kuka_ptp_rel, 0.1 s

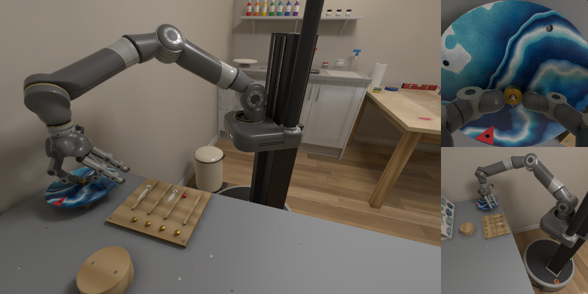R joints 2 55 44 68 -61 84 -160, 699 244 57, 0 0 -100, -100 7 0, 17, tips 0 -23 158, 30 124 157, 0 18 160, -30 124 157. Torso joints 650. Base. Camera 387 836 486, -20 -84 -50, -98 22 1

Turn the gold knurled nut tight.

PTP_REL {A1 -2.99, A2 -1.90, A3 -6.25, A4 -0.06, A5 6.19, A6 -1.79, A7 9.19}
GRIP(14.6)
SET_torso({t1 -1.2})
